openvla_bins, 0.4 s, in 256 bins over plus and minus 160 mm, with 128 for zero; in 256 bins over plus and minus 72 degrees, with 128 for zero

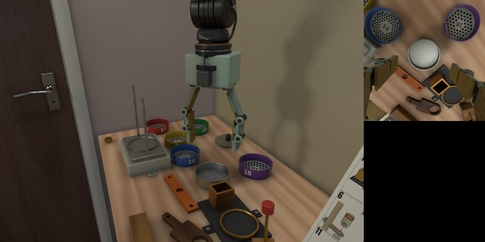R 85 55 723, 3 93 37, 86 16 -48, 122. Camera 1273, -3 -92 -39

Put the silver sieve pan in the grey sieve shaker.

128 166 147 128 121 125 177
